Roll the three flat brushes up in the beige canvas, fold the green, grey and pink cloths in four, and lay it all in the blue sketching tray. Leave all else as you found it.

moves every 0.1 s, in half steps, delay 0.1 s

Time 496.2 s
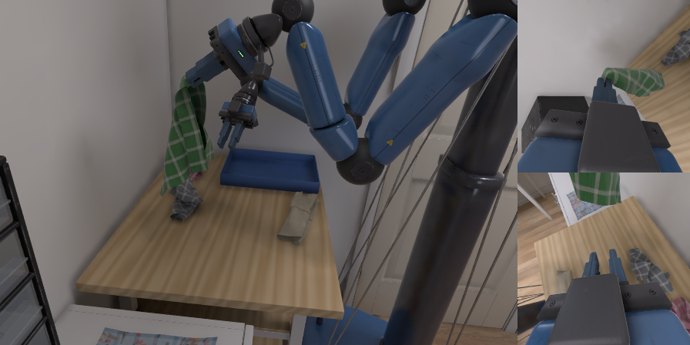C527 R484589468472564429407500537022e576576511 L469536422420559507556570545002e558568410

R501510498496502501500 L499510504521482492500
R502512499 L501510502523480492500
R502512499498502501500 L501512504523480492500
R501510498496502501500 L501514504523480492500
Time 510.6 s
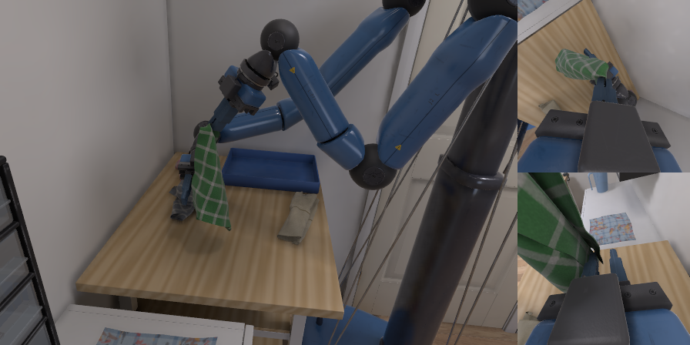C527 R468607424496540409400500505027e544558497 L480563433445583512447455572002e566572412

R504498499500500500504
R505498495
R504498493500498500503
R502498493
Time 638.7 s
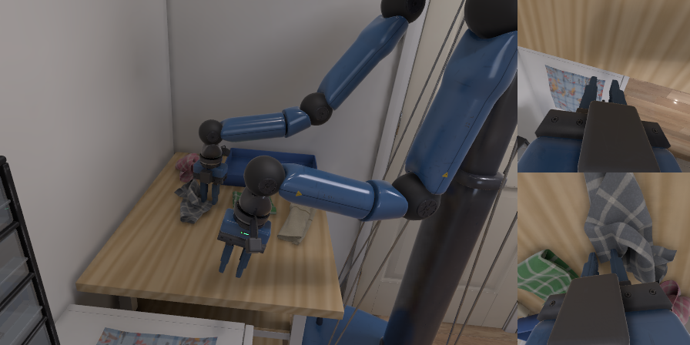C527 R471644485497600501403497525025e549567500 L494626389476597500597524491026e586582401

R500504500
R500502500
hold
hold
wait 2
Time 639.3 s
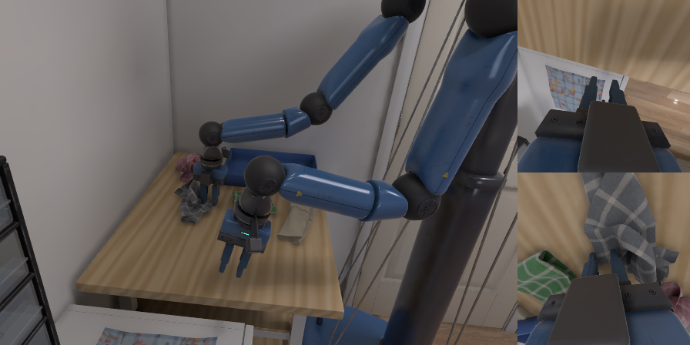C527 R471645485497600501403497525025e549567500 L494626389476597500597524491026e586582401

R500504500
R500506500
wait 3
R500506500500500500496
hold
R498506501
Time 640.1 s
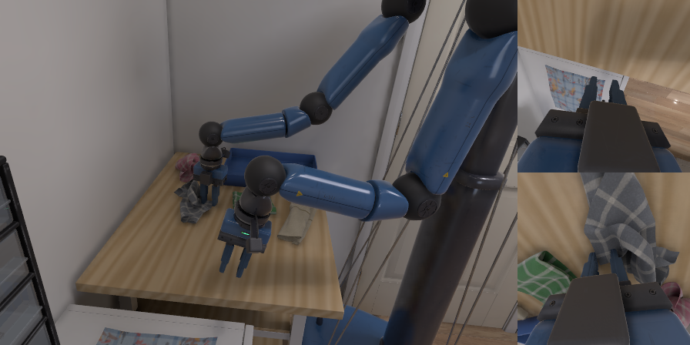C527 R471645485497600501403497525025e549566500 L494626389476597500597524491026e586582401

R496506501502500499497
hold
R499504502500500500496
R497506503
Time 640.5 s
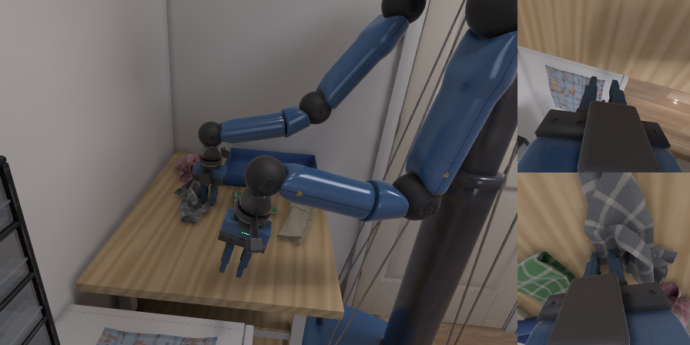C527 R471645485497600501403497525019e548566500 L494626389476597500597524491026e586582401

R497506503500500500497
hold
R499506502500500500497
hold
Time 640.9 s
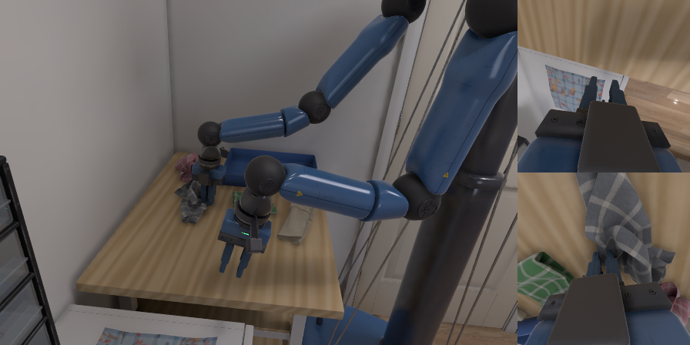C527 R470645485497600501403496525012e547566500 L494626389476597500597524491026e586582401

R499506502499500498497
R497506503
hold
R498506501502500499497
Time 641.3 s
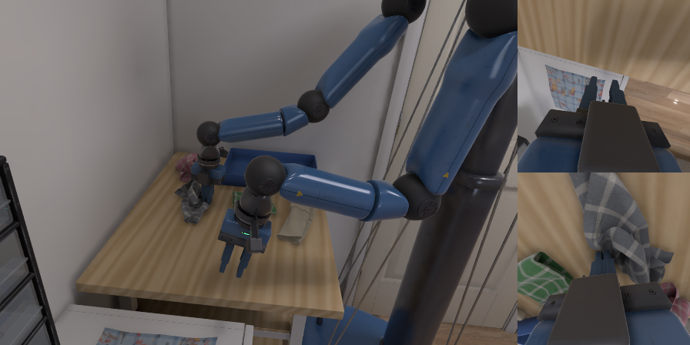C527 R469645486497600500403497525003e546565500 L494626389476597500597524491026e586582401

hold
R499504502
R499506502500500500505
hold
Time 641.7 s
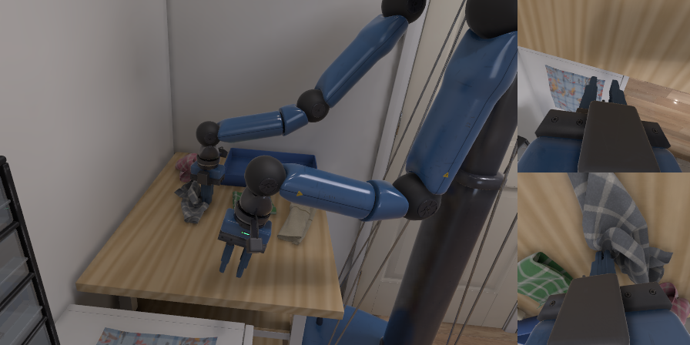C527 R469645486497600501403497525002e546565500 L494626389476597500597524491026e586582401

hold
hold
R501504502
hold
hold
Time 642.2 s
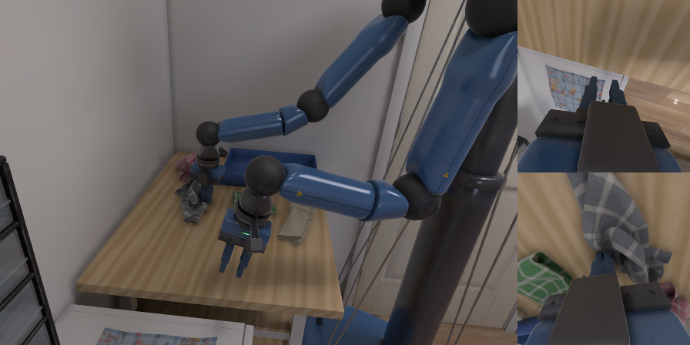C527 R469645486497600501403497525003e546565500 L494626389476597500597524491026e586582401

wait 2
R500494500500504500500
R499480498499508502500
R499466496497512505500
R499458496496514507500
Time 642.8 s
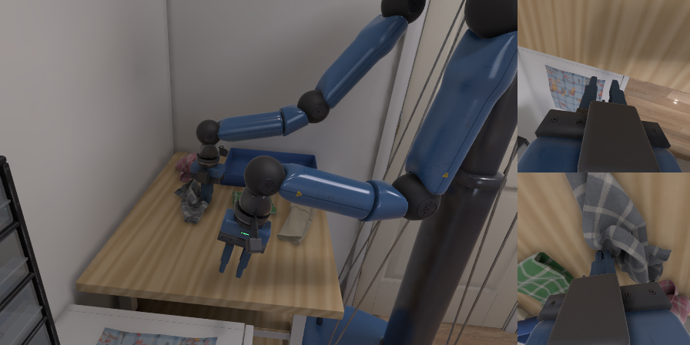C527 R469643486496600501404496528003e547566500 L494626389476597500597524491026e586582401

R498456494496518507500
R498456494496520507500
R498458494495520505500 L499498502502502499500
R501462496495520503500 L497498505503502497500
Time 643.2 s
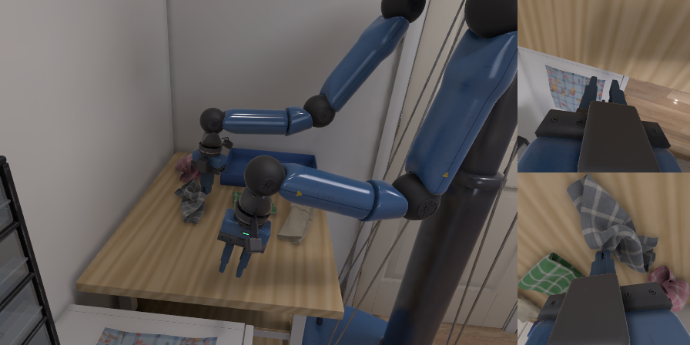C527 R468633484490599498409492540003e552569501 L494626389476597500597524491026e586582401

R500464494493522504500 L494498508507500496500
R498464494493526506500 L493496512511500495500
R501462496493526506500 L491492515514500492500
R503462495493528506500 L488492518516500492500
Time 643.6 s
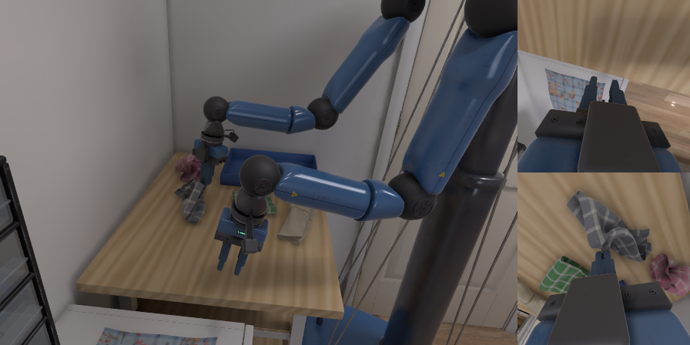C527 R468625483486599496418491556003e555571502 L493626391479598505597522492026e583582400

R502464493491530506500 L487492520518500491500
R502464493491530506500 L485490522520500489500
R505464495491530506500 L486488524520500489500
R504464493491530506500 L484488527522500488500
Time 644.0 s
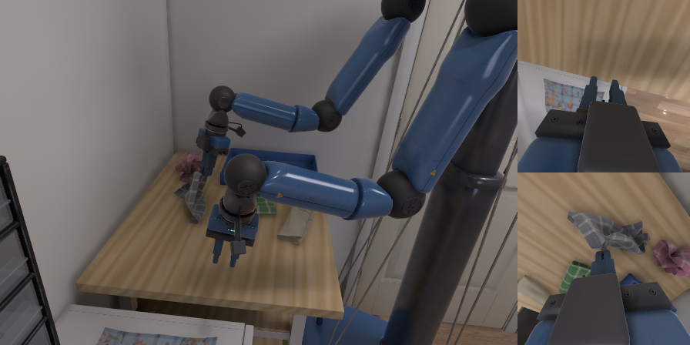C527 R469617482480598493433491573003e558572502 L490624395486597519599515494026e575580399

R504464493491530506500 L485488529522500488500
R505464495491530506500 L485488529522502488500
R505464495491530506500 L485488529522502490500
R503464495491530506500 L484488527522500490500
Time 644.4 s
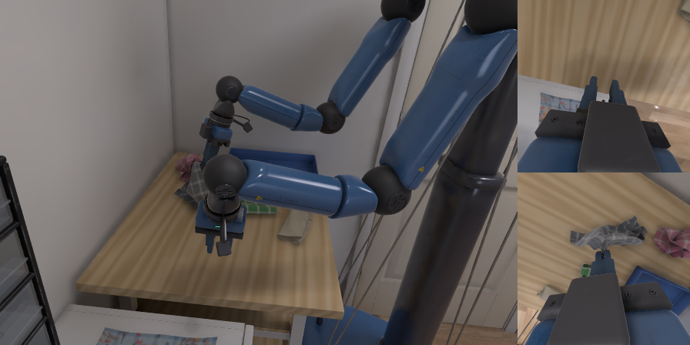C527 R470609481473596492452494587003e561574502 L486622401495594535600507495026e567577397

R503464495491530506500 L486488526520500489500
R505464495491530504500 L489488528518500491500
R507464494489528505500 L487490530519498495500
R506462492486526504500 L485490531520496499500
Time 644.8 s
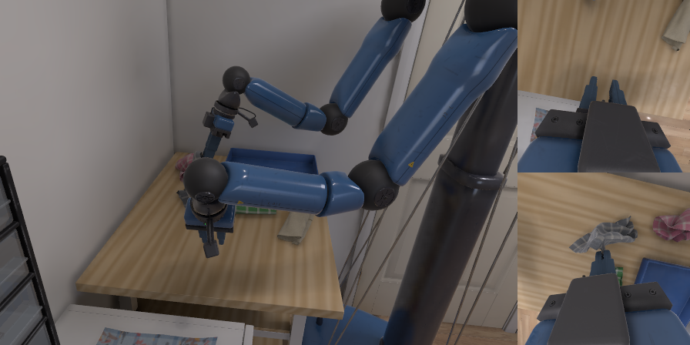C527 R470601479467594493474498596002e562574501 L483619408502587549600500496026e560574395

R506460492485528504500 L486488533519496501500
R508458492483530505500 L487488537519496501500
R510458491481530505500 L484490543521496501500
R508456492481530505500 L485488545523496500503
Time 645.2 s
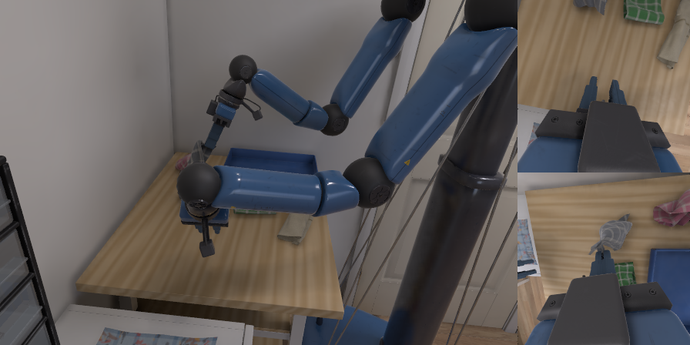C527 R472592478462592490495509599002e563575501 L480617415501579561600500499026e558573395

R509454494483530505500 L485488545523496500500
R509454494483532505500 L485488545521496501500
R510456491481532505500 L486488547521496501500
R511456493481530505500 L486488547521496501500
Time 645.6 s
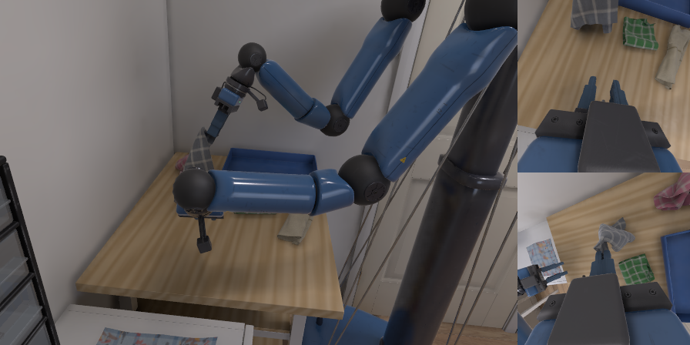C527 R474582476456589487518523596002e564575501 L476614425498568573600500502029e556571395

R511458493483530505500 L485488545521496501500
R509460494483528505500 L486488543519496501500
R509462494485526504500 L488488540519496501500
R509464494486524504500 L490490540516496500500
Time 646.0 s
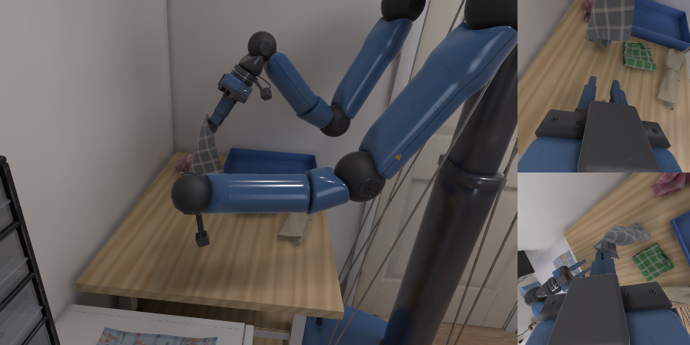C527 R476573475449585485537537585002e564575500 L473612435496556583600500505029e554571397

R507468496486522504500 L489490536515496500500
R507472496488520503500 L492490531515498500500
R507478496490516501500 L494494526513498501500
R505482497492514502500 L493494520508498500500
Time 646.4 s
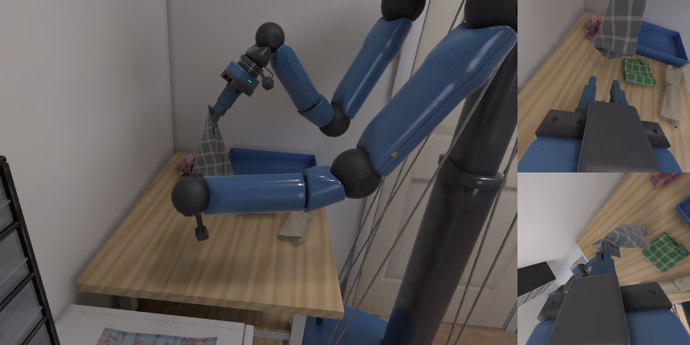C527 R478566474445582486550546573002e563575499 L470610443494545589600500507029e552570398

R504486499494510502500 L495496514504498501500
R502492499496506501500 L498496509504500501500
R500496500 L501498504502500499500
hold
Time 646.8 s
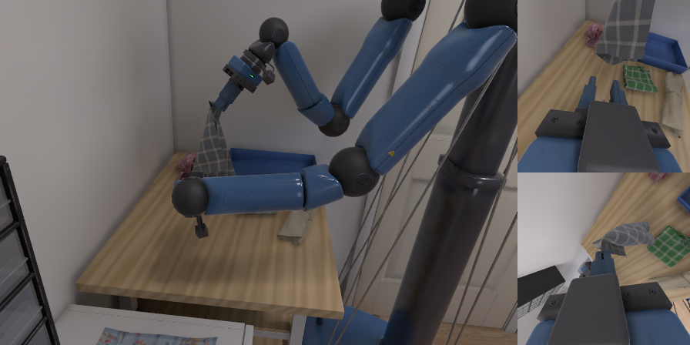C527 R479563473443581486555550567002e563574498 L469609447493541591600500508029e552569399

L500500500
hold
L500500500
hold
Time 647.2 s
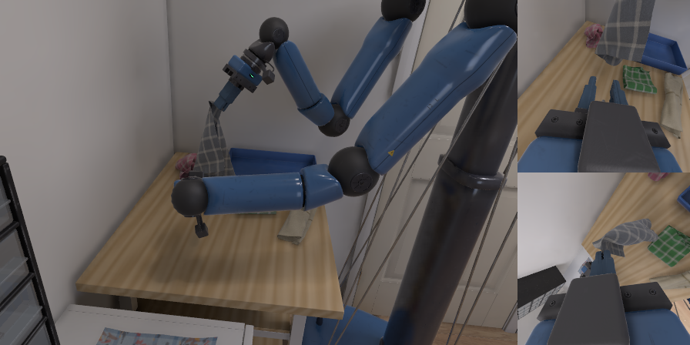C527 R479563473443581486555550566002e563574498 L469609447493541591600500508029e552569399

hold
hold
hold
hold
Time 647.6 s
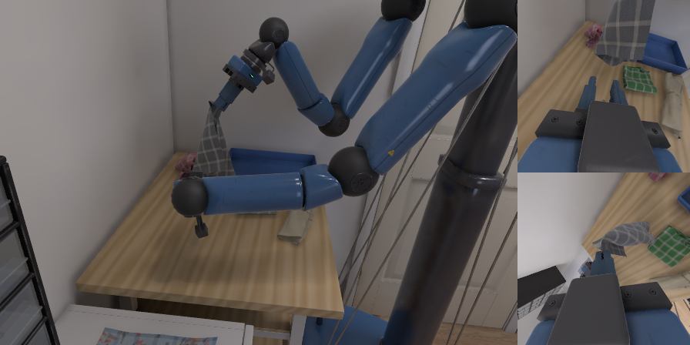C527 R479563473443581486555550566002e563574498 L469609447493541591600500508029e552569399

hold
hold
hold
hold
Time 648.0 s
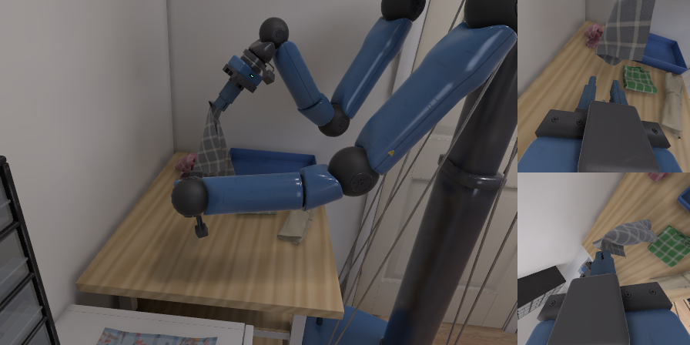C527 R479563473443581486555550566002e563574498 L469609447493541591600500508029e552569399

hold
hold
hold
hold
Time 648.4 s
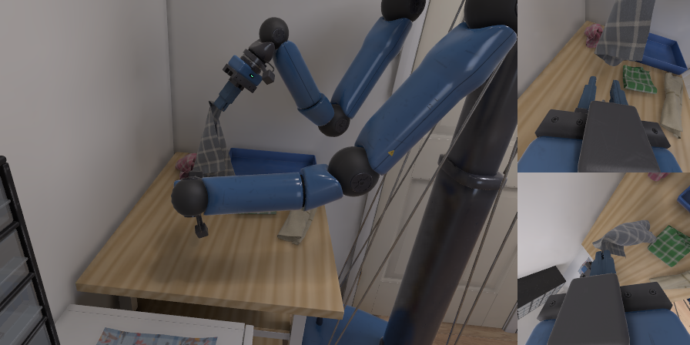C527 R479563473443581486555550566002e563574498 L469609447493541591600500508029e552569399

hold
hold
L508496500499494502500
L515492500499488502500
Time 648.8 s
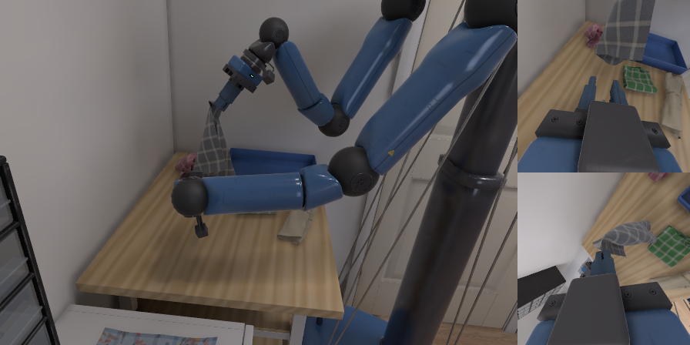C527 R478563473443581486555550566002e563574498 L469609447492541591600500509029e552569399

L523490502497484505500
L527488501496480507500
L532486502496476507500
L532484504496474507500
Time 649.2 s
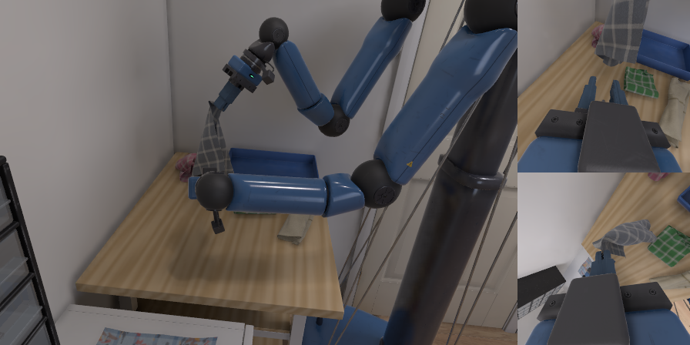C527 R479563473443581486555550566002e563574498 L474607447478543588597504522029e564576401

L532484504496472509500
L530484503494472510500
L530484503494472508500
L528486503494470510500
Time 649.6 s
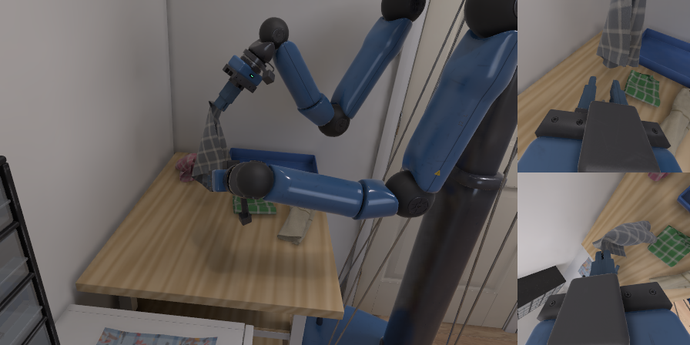C527 R479563473443581486555550566002e563574498 L481603448458545579590512542029e584582403

L524488504496470509500
L520490505496472507500
L515490509496474507500
L510492516494472508500
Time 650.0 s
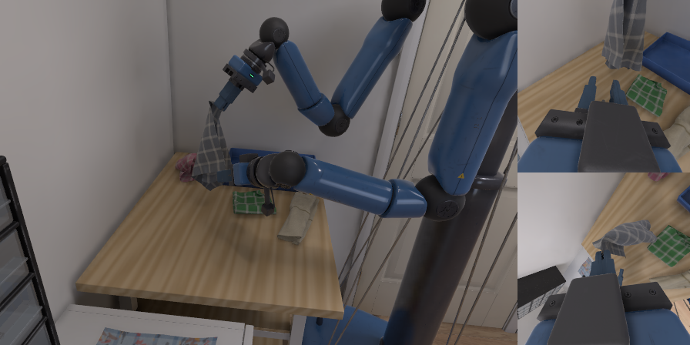C527 R479563473443581486555550566002e563574498 L486601449439545565578519560029e600583403

L510494522494470510500
L511494528494470510500
L510494530494470510500
L509492533494470510500
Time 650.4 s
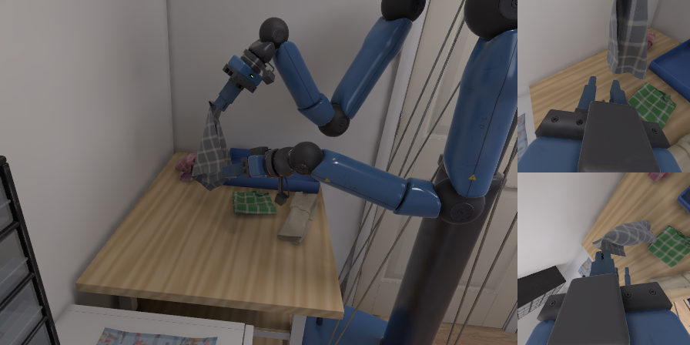C527 R479563473443581486555550566002e563574498 L488599454423543547561527575029e608583401

L508492531494474508500
L505494528496478507497
L503496520497482505500
L502496514499488502500
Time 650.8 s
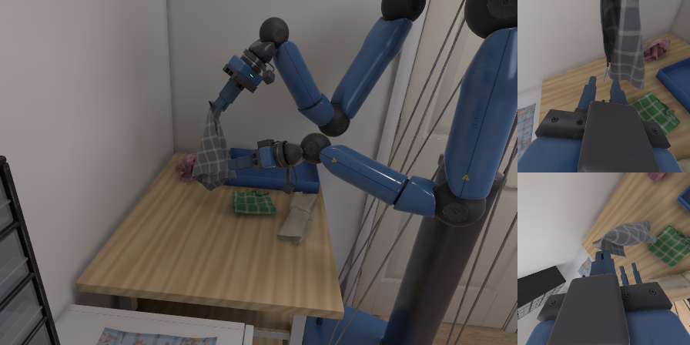C527 R479563473443581486555550566002e563574498 L490598461413539531544533583029e607583398

L502498506499494502500
hold
R502498499
hold
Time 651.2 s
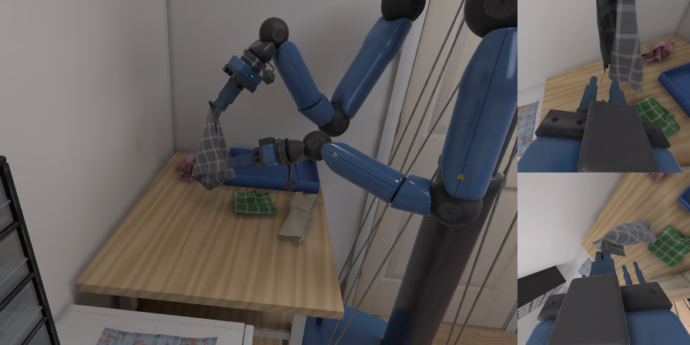C527 R479563473443581486555550566002e563574498 L490598462411538527540535585026e606583399

hold
hold
hold
hold
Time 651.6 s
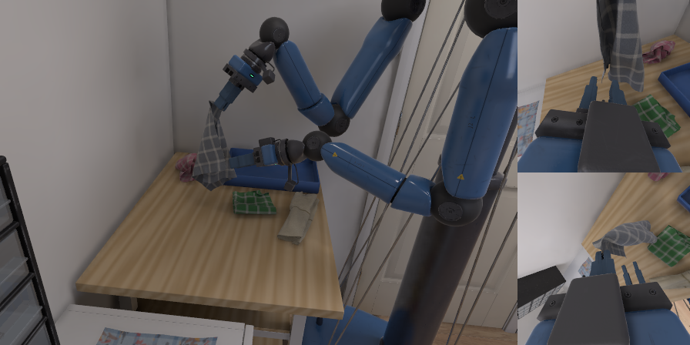C527 R479563473443581486555550566002e563574498 L490598462412538527541535585026e606583399

hold
hold
hold
hold
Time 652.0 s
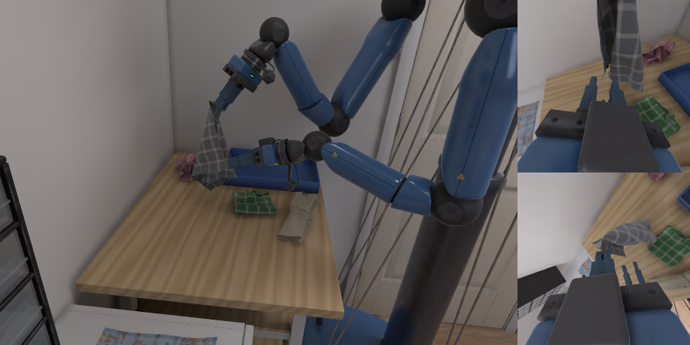C527 R479563473443581486555550566002e563574498 L490598462412538527541535585026e606583399

hold
hold
L492502502
L481506505500500500497
L473510509
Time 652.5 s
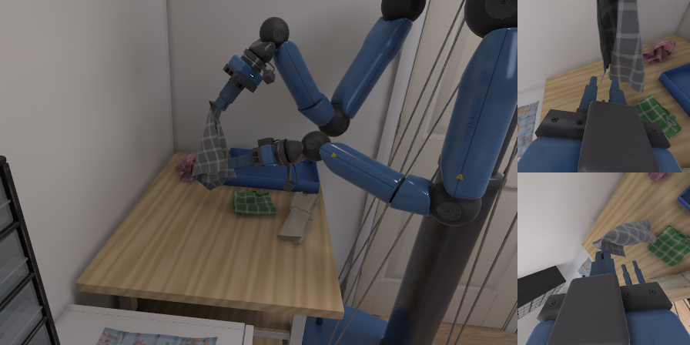C527 R479563473443581486555550566002e563574498 L489598462412538527541535585026e606583399

L471514510
L471514510
L471510510
L479508508
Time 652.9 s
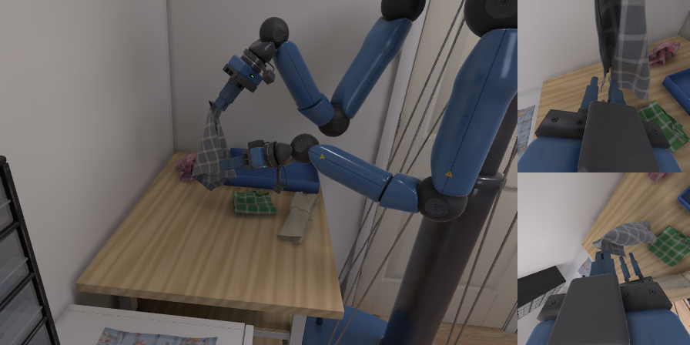C527 R479563473443581486555550566002e563574498 L482601464412538527541535585023e601583403

L486506504
L494502502500500500497
hold
hold
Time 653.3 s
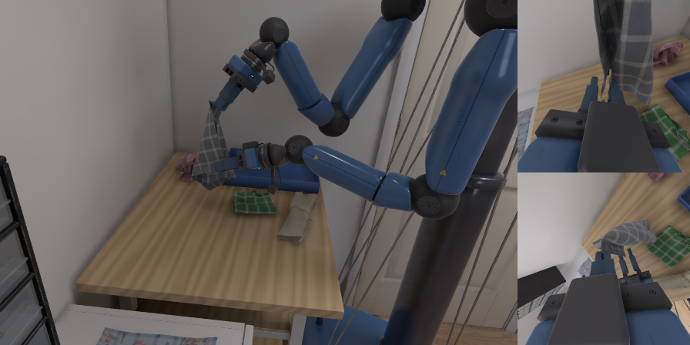C527 R479563473443581486555550566002e563574498 L480602465412538527541535585023e598583405

L500498500500500500496
L500500500500500500496
L500500500500500500495
hold
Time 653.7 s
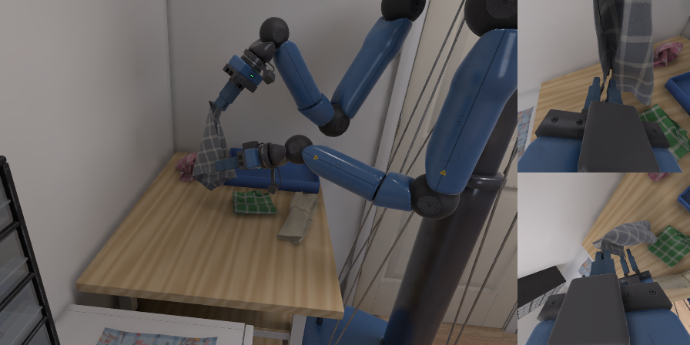C527 R479563473443581486555550566002e563574498 L480602465412538527541534585014e598583405

L500498500500500500496
hold
hold
L502500499500500500497
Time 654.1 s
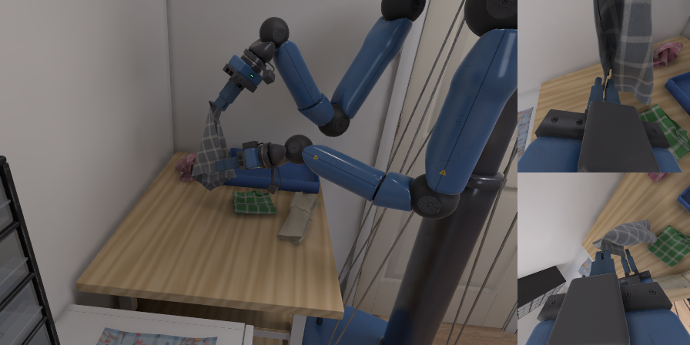C527 R479563473443581486555550566002e563574498 L480602465412538527541534585009e598583405

hold
L500500500500500500497
hold
hold
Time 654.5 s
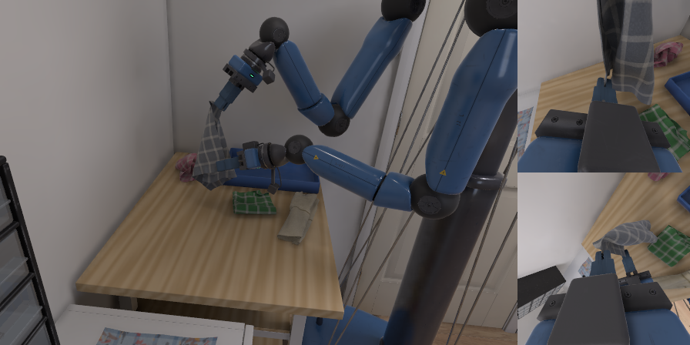C527 R479563473443581486555550566002e563574498 L480602465412538527541534585002e598583405

L500500500500500500505
hold
hold
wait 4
R501500502502496501500 L501498498
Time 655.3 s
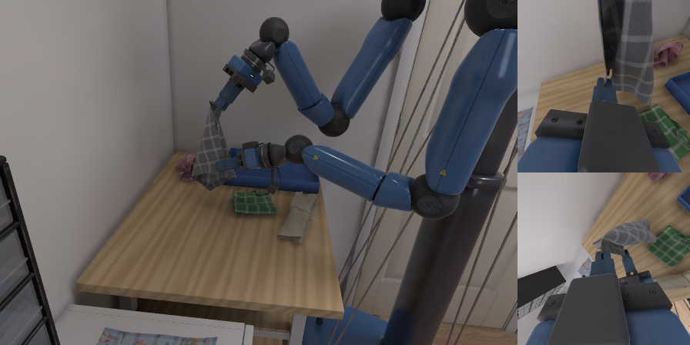C527 R479563473443581486555550566002e563574498 L480602465412538527541534585002e598583405

R501502504506492500500 L501498496498502499500
R501502504509488502500 L500498494495502497500
R500502506511486501500 L500498492493504498500
R500502508513484503500 L499496490493504498500
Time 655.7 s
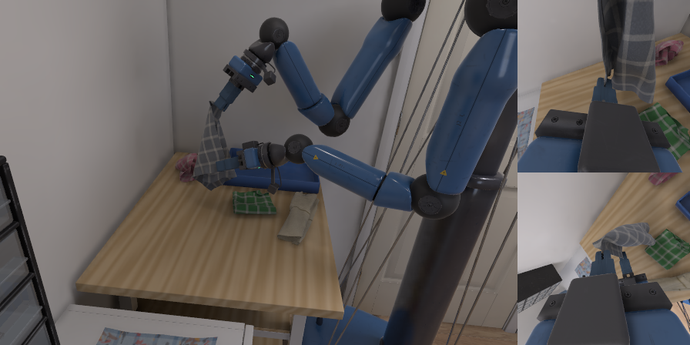C527 R479563474443581486551548571002e563574499 L480602464412540527542536584002e598583405

R500504508513484503500 L499496490493504498500
R502504508515482502500 L501496489491504496500
R502504508518478504500 L501496489491506496500
R500504508518476504500 L499496488489506497500
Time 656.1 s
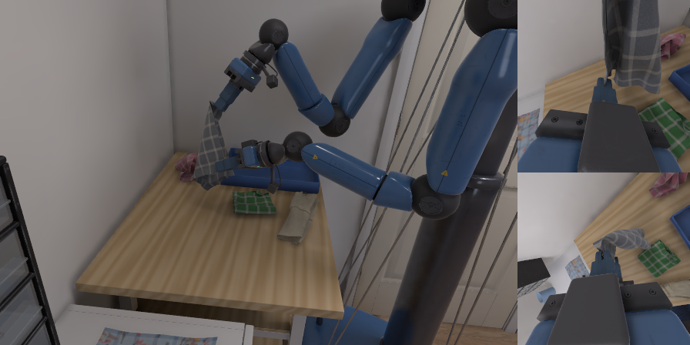C527 R479564475443581487540541582002e564575499 L480601462414543527545540580002e598583404

R500504508518476504500 L498496486489504497500
R501506510519476503500 L498494486489506497500
R501506512521476503500 L499494488488506495500
R501506512521474503500 L501494487488506495500
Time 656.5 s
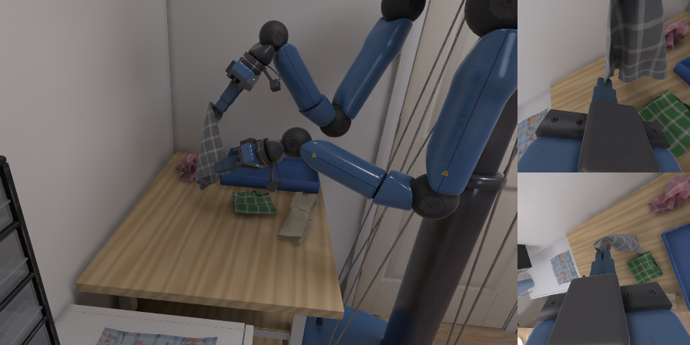C527 R479565477443582488523529593002e565575500 L479600459416548527550545574002e598583404

R501506510520474505500 L501494487488506495500
R501506510520474505500 L501494487486508495500
R501506512521472503500 L499492488487508497500
R501506512521472503500 L499494488489506497500
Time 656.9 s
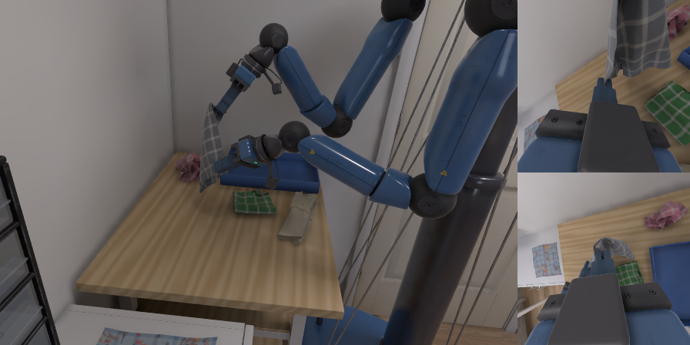C527 R479567480443581490503514599002e566576501 L479599456420554527555549567002e596583405

R501508510522474505500 L499494490488506495500
R499508511520474505500 L499492490486506495500
R499506511519474503500 L500492492486506495500
R501506510519476503500 L500494494488508495500
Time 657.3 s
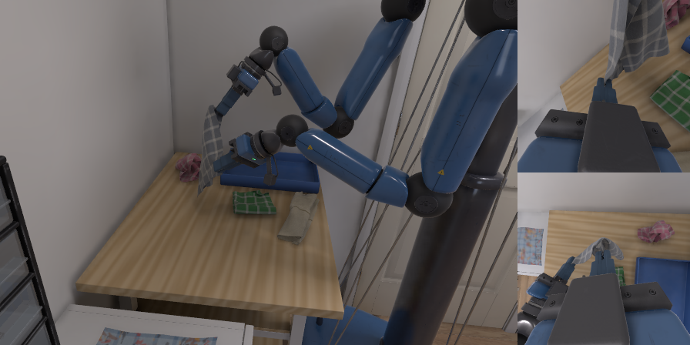C527 R479568482442581491482498598002e567577502 L479598454423558526560553559002e595583406

R501508510519478503500 L500494494488508495500
R501508510519476501500 L500492494489506497500
R501508510519476501500 L499490496489506497500
R501508512519476501500 L499490496486506495500
